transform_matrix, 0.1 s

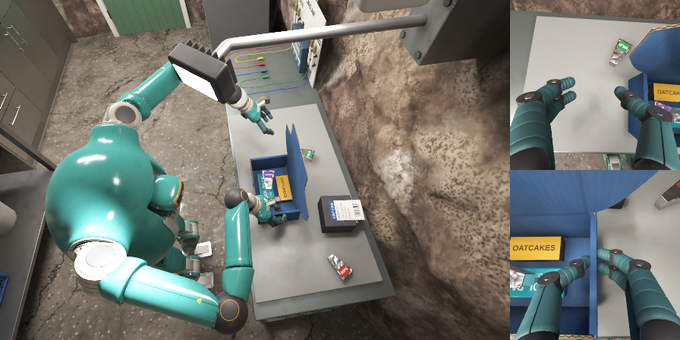R 508 -81 87, 61 1 -79, 1 -100 0, 5, tips 0 -13 145, 12 10 146, -12 9 145. L 530 274 162, 57 0 -82, 0 -100 0, 57, tips 0 38 146, 12 -36 147, -12 -36 147. Base. Camera 392 -425 1005, 5 51 -86, 99 -15 -3
right matrix: 0.789 0.011 0.615 0.508 0.010 -1.000 0.005 -0.081 0.615 0.002 -0.789 0.087; gripper: 0.005; thumb: 0.000 -0.013 0.145; index: 0.012 0.010 0.146; middle: -0.012 0.009 0.145
left matrix: 0.820 -0.002 0.573 0.530 0.000 -1.000 -0.003 0.274 0.573 0.002 -0.820 0.162; gripper: 0.057; thumb: 0.000 0.038 0.146; index: 0.012 -0.036 0.147; middle: -0.012 -0.036 0.147
base: 0.000 0.000 0.000

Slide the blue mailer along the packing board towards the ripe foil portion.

right matrix: 0.789 0.007 0.614 0.508 0.009 -1.000 0.000 -0.112 0.614 0.005 -0.789 0.087; gripper: 0.000; thumb: 0.000 -0.009 0.142; index: 0.012 0.011 0.145; middle: -0.012 0.011 0.144
left matrix: 0.820 -0.001 0.573 0.530 0.000 -1.000 -0.001 0.274 0.573 0.001 -0.820 0.162; gripper: 0.056; thumb: 0.000 0.037 0.146; index: 0.012 -0.036 0.146
